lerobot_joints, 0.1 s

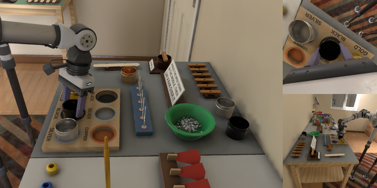R joints 100 94 -106 130 -101 90 -15, 485 -254 42, -19 -18 -97, -72 70 1, 59. Torso joints 660. Base. Camera 647 -869 529, 6 82 -57, 100 -5 5
{"j1.pos": 100.2, "j2.pos": 94.0, "j3.pos": -106.3, "j4.pos": 130.3, "j5.pos": -101.0, "j6.pos": 89.5, "j7.pos": -14.8, "grip.pos": 54, "t1.pos": 659.7, "forward.pos": 0.0, "left.pos": 0.0, "turn_left.pos": 0.0}

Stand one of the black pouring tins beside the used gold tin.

{"j1.pos": 100.2, "j2.pos": 94.0, "j3.pos": -106.3, "j4.pos": 130.3, "j5.pos": -101.1, "j6.pos": 89.5, "j7.pos": -14.8, "grip.pos": 68, "t1.pos": 659.7, "forward.pos": 0.0, "left.pos": -0.1, "turn_left.pos": 0.0}
